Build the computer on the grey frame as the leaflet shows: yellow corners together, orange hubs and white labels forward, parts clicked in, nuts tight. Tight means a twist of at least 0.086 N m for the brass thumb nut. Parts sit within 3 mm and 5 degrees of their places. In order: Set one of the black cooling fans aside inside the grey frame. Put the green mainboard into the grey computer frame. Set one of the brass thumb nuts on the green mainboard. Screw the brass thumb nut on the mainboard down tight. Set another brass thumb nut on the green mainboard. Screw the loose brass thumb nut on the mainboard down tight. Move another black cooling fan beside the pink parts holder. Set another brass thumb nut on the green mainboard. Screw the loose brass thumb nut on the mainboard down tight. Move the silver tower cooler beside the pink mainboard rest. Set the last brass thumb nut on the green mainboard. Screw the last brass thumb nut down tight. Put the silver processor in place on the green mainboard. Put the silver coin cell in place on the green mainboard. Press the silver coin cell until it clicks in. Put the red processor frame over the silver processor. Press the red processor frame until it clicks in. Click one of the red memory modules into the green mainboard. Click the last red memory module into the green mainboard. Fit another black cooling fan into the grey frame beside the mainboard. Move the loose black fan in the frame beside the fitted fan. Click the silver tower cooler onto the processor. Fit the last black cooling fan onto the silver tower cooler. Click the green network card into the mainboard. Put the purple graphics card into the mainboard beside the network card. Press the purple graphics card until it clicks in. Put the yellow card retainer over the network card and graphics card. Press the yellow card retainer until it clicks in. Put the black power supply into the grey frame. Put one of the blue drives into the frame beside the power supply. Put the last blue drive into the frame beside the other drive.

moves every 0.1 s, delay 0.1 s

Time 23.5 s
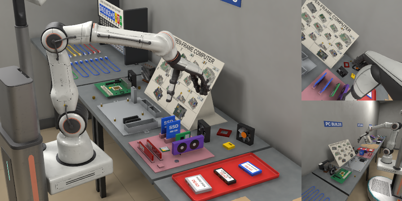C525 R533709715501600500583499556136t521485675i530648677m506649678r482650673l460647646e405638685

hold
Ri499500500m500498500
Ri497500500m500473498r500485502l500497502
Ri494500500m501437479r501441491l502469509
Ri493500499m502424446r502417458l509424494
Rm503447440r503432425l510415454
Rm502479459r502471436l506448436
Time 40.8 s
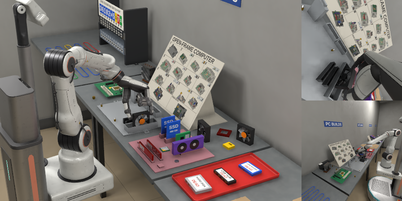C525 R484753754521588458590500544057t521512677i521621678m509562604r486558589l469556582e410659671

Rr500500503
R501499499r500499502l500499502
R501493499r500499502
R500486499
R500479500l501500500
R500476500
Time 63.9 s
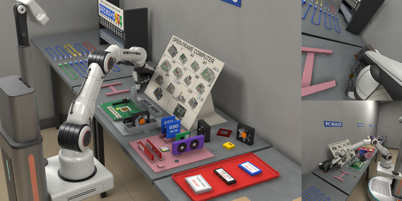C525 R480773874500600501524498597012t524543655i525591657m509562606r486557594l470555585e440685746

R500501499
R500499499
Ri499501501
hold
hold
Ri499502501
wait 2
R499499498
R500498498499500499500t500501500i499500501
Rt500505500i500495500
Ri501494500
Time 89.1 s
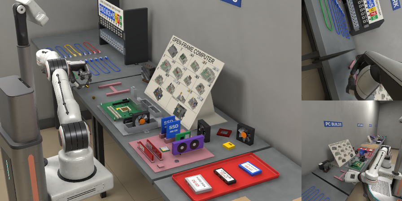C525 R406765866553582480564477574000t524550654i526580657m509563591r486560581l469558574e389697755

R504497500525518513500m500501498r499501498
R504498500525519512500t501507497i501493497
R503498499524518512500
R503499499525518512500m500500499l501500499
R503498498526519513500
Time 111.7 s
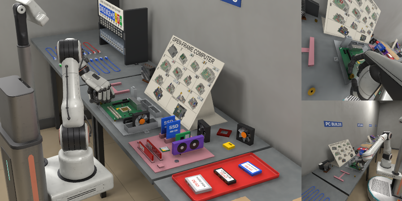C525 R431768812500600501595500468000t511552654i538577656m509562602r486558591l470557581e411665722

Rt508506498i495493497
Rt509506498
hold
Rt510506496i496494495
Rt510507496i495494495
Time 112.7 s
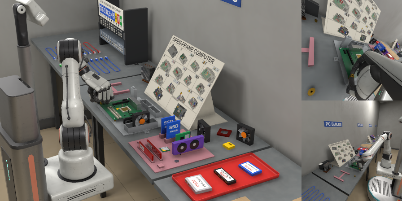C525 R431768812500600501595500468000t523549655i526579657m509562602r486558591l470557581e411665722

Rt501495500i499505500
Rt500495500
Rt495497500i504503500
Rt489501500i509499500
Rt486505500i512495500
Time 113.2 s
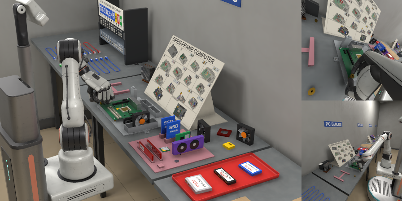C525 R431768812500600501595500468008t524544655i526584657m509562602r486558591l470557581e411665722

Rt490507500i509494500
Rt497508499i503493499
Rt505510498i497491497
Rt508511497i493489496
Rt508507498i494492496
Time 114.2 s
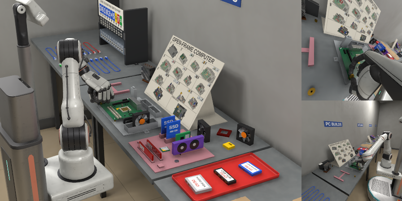C525 R431768812500600501595500468000t515552655i534577656m509562602r486558591l470557581e411665722

Rt510508496
Rt509509496i497492496
Rt508510495
Rt503499499i498502500
Rt502496500i499504500
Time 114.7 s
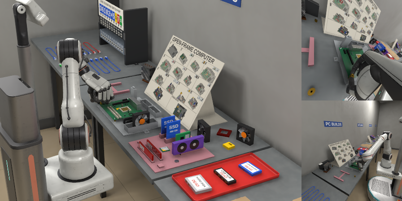C525 R431768812500600501595500468000t524549655i526579657m509562602r486558591l470557581e411665722

Rt501495500i499505500
Rt497496500i502503500
Rt491500500i507500500
Rt487504500i512496500
Rt488507500i511494500
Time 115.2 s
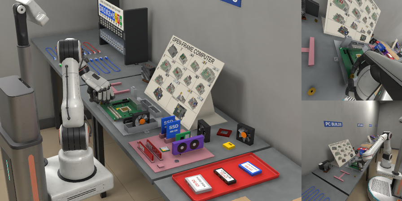C525 R431768812500600501595500468008t521544655i529585657m509562602r486558591l470557581e411665722

Rt494507499i505494499
Rt501508499i498492498
Rt507510498i494490496
Rt508510497i494490495
Rt508506498i495493496
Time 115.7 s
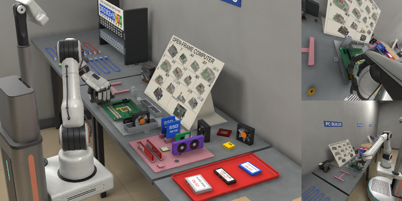C525 R431768812500600501595500468000t512554654i537575656m509562602r486558591l470557581e411665722

Rt509505497
Rt509505497i495494496
Rt510506496
Rt510507496i495494495
Rt511508496i496493495
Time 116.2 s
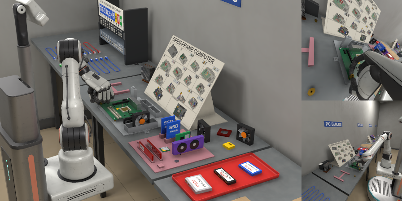C525 R431768812500600501595500468000t516552655i533577657m509562602r486558591l470557581e411665722

Rt510509495i496493495
Rt509510495
Rt507510495i500491496
Rt502497500i499503500
Rt501494500i499505500
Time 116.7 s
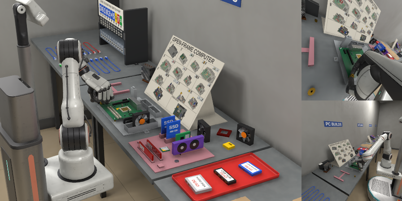C525 R431768812500600501595500468000t525549655i526580656m509562602r486558591l470557581e411665722

Rt499495500i500505500
Rt494498500i505502500
Rt488502500i510498500
Rt486506500i512494500
Rt491507500i508494500
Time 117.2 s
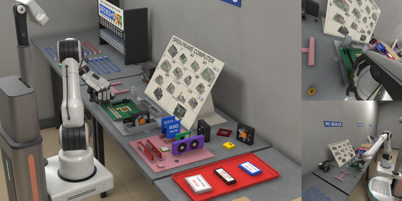C525 R431768812500600501595500468007t519545655i531584657m509562602r486558591l470557581e411665722

Rt499508499i502493499
Rt506510498i496491497
Rt508511497i493489495
Rt508506498i494493496
Rt508505498
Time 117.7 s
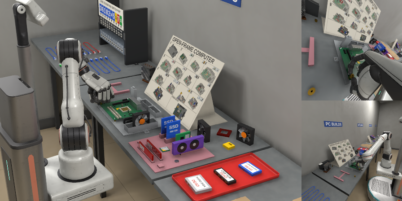C525 R431768812500600501595500468000t513555654i537575656m509562602r486558591l470557581e411665722

Rt509505497i496494496
Rt509506496i496494495
Rt510507496i495494495
Rt510507496
Rt510508496i496492496
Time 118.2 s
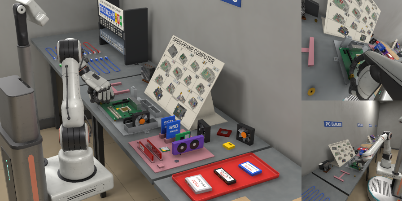C525 R431768812500600501595500468000t517551655i532578656m509562602r486558591l470557581e411665722

Rt509509495
Rt508510495i499492496
Rt503499500i499502500
Rt501496500i499505500
Rt500495500i499505500
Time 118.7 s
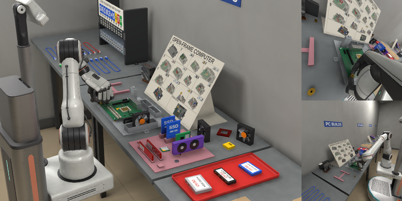C525 R431768812500600501595500468001t525549655i526580657m509562602r486558591l470557581e411665722

Rt496497499i503503499
Rt490500500i508499500
Rt487504500i512496500
Rt488506500i510494500
Rt495507499i504493499
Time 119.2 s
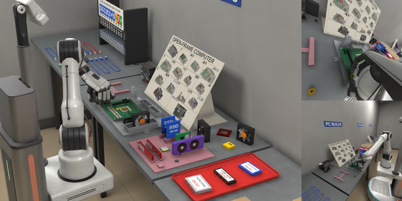C525 R431768812500600501595500468005t515546655i534583657m509562602r486558591l470557581e411665722

Rt503509498i497491497
Rt509511497i494490496
Rt510507499i495492497
hold
Rt508506498i495494496
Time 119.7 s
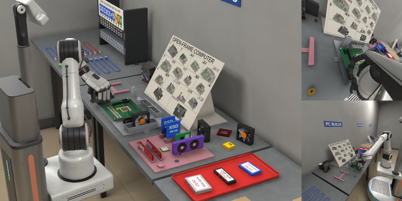C525 R431768812500600501595500468000t513554654i536575656m509562602r486558591l470557581e411665722

Rt509506496
Rt510506496i495494495
Rt510507496i495493495
Rt510508496
Rt510509495i497492495
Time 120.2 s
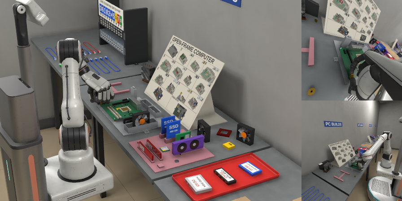C525 R431768812500600501595500468000t518551655i531578657m509562602r486558591l470557581e411665722

hold
Rt504499500i498501500
Rt502497500i499504500
Rt501495500i499505500
Rt498496499i501504499
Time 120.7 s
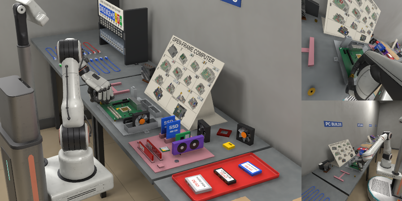C525 R431768812500600501595500468003t525547655i526582657m509562602r486558591l470557581e411665722

Rt492499500i506501500
Rt487503500i511497500
Rt487506500i512494500
Rt493507500i507494500
Rt501508499i500492499
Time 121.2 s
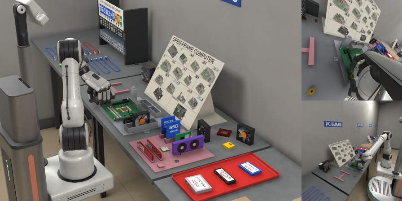C525 R431768812500600501595500468003t512547655i537582657m509562602r486558591l470557581e411665722

Rt507510498i494490497
Rt508510497i493489495
Rt508506498i495493496
hold
Rt509506497i495494496
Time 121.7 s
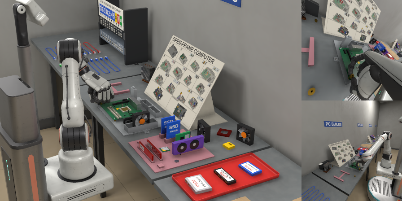C525 R431768812500600501595500468000t513554655i536575656m509562602r486558591l470557581e411665722

Rt510506496i495494495
Rt511506496i495494495
Rt511507496i496493495
Rt510509495i496492495
Rt508510495
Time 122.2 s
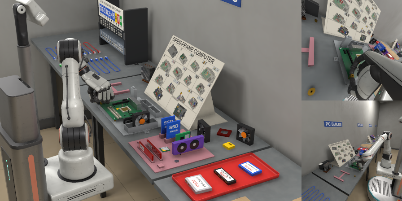C525 R431768812500600501595500468000t520550655i530579657m509562602r486558591l470557581e411665722

Rt507510495i500491495
Rt502498500i500502500
Rt501495500i499505500
Rt499495500i499505500
Rt495497500i504503500
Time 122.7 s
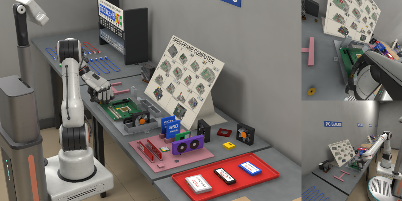C525 R431768812500600501595500468004t526547655i526582657m509562602r486558591l470557581e411665722

Rt489501500i509499500
Rt486505500i512495500
Rt490507500i509494500
Rt497508499i503493499
Rt504510498i496491497
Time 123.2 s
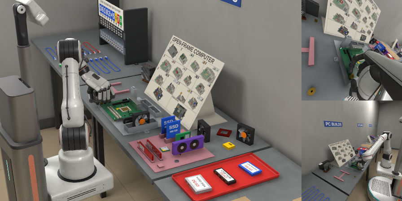C525 R431768812500600501595500468001t511549655i538580657m509562602r486558591l470557581e411665722

Rt508511497i493489495
Rt509507498
Ri496493497
Rt509505497i496494496
Rt509505496i495494495
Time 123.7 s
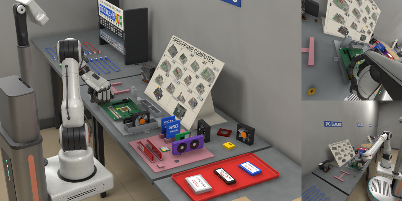C525 R431768812500600501595500468000t514554655i536575656m509562602r486558591l470557581e411665722

Rt510506496i495494495
Rt511507496i495493495
Ri496493496
Rt510509495i497492495
hold
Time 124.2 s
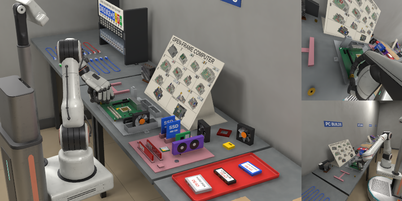C525 R431768812500600501595500468000t520550655i529579657m509562602r486558591l470557581e411665722

Rt503499500i498502500
Rt502496500i499504500
Rt501495500i499505500
Rt497496500i502503500
Rt491500500i507500500
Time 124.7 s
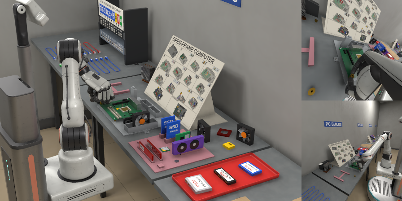C525 R431768812500600501595500468006t526546655i526583657m509562602r486558591l470557581e411665722

Rt487504500i512496500
Rt488507500i511494500
Rt494507499i505494499
Rt501508499i498492498
Rt507510497i494490496
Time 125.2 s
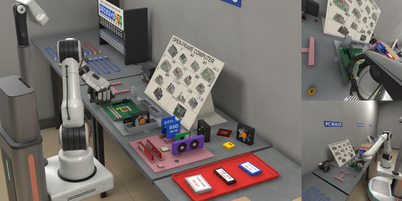C525 R431768812500600501595500468000t510550655i539579656m509562602r486558591l470557581e411665722

Rt508510497i494490496
Rt508506498i495493497
Rt508505498
Rt509505497i496494496
Rt510506496i496494495
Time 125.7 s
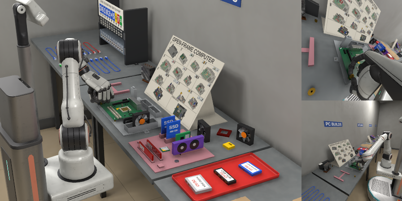C525 R431768812500600501595500468000t514554655i535575657m509562602r486558591l470557581e411665722

Ri495494495
Rt510507496
Rt509508496i496493495
Rt509509496
hold
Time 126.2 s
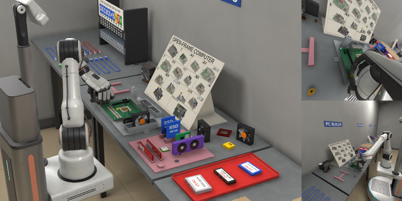C525 R431768812500600501595500468000t520550655i529579657m509562602r486558591l470557581e411665722

Rt501497500i500503500
Rt499494499i500505500
Rt498495499i502505500
Rt494499500i505501500
Rt491503500i509497500
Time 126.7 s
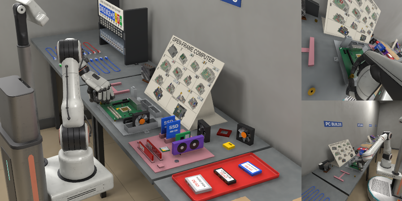C525 R431768812500600501595500468007t522545654i528584656m509562602r486558591l470557581e411665722

Rt489506500i509495500
Rt493506500i506495500
Rt499507500i500493499
Rt506509498i495491497
Rt509511497i493489496
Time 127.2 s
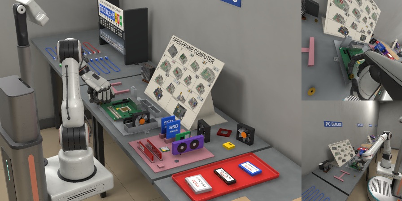C525 R431768812500600501595500468000t510552654i539578656m509562602r486558591l470557581e411665722

Rt508506498i495493496
Rt508506498i496494496
Ri497494496
hold
hold
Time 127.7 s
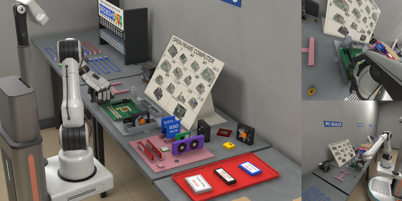C525 R431768812500600501595500468000t514554655i535576656m509562602r486558591l470557581e411665722

Rt507506497i496493496
hold
hold
Rt507507497i497493496
Rt505508497i498493496
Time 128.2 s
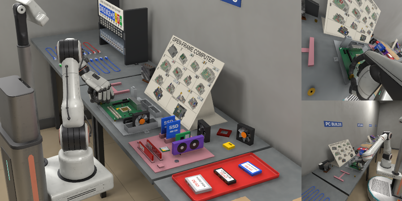C525 R431768812500600501595500468000t515552655i534576657m509562602r486558591l470557581e411665722

Rt501502498i501499498
Rt497497499i504503499
Rt497496500i503504500
Rt501495500i499505500
Rt506494500i494505500
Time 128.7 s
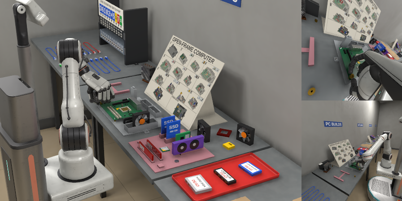C525 R431768812500600501595500468000t512549654i537580656m509562602r486558591l470557581e411665722

Rt510495500i491504500
Rt501500500i499500500
Rt499502500i502500500m500500501r500500501l500499501
Rt503501500i498503500m499500503r500500502l500498503
Rt507500500i494504500m499500504r499500503
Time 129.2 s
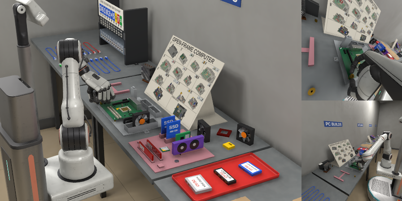C525 R431768812500600501595500468005t518546654i532584656m509562602r486558592l470557582e411665722

Rt505505500i494497500
Rt502506500i497496500m500500501
Rt501501500i500496500
Ri500495500
hold
Rt500502499i500499499
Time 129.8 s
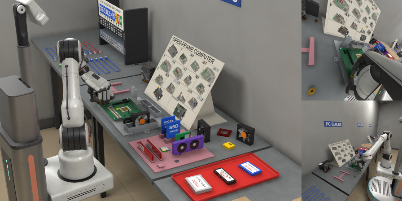C525 R431768812500600501595500468003t524547655i526582657m509562605r486557594l470556584e411665722

Rt501506498i501497498m500500497r500500497l500500498
Rt501509496i501494496m500500495r500500496l501500496
Rt501509496i501493496r500500496l501501496
Rt500509496i501492496m500500495r500500496l501501496
Rt501509497m500500496r500500496l501501496
Rm500500496r500501496
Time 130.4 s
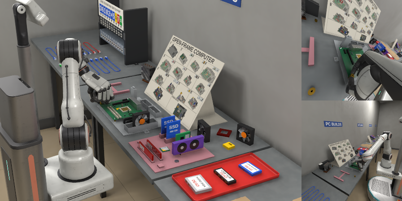C525 R431768812500600501595500468001t524549654i526581656m509562600r486557589l470556580e411665722

Rm500500496r500501496l500501497
Rm500500496r500501496l500501497
Rm500500496r500501496l500501497
Rm500501496r500501497l500501497
hold
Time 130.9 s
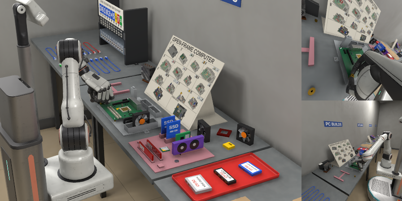C525 R431768812500600501595500468000t524550654i526581656m509562593r486558583l470558574e411665722

Rm500502498r499502498l500501499
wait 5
Rt501508497m500500501r500500501l500500501
Rt500498499i500502499m500500503r500499502l500499502
Rt500495500i501505500m500499504r500499503l501499503
Rt496496500i504504500m500499504r500499503l501499503
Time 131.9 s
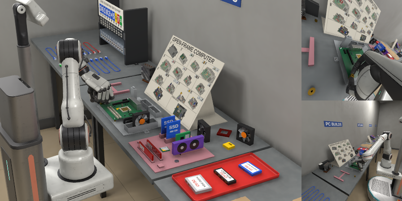C525 R431768812500600501595500468003t524548654i526582655m509564591r486559582l468559574e411665722

Rt491500500i508500500m500500503r500500503
Rt488505500i511496500m500500502r500500503l501500502
Rt490507500i509494500m500500502
Rt496507500i503494500m500500502l500500502
Rt504508499i497492498m500500502r500500501
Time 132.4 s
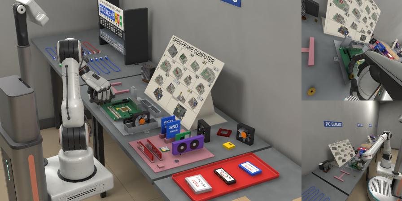C525 R431768812500600501595500468000t510551654i539580656m509563596r486559586l469558577e411665722

Rt508510497i493489496r500499501
Rt509507498m500500501r500499501
Ri496493497r500500501
Rt509506497i496494496m500500501l501500501
Rt509506496r500500501
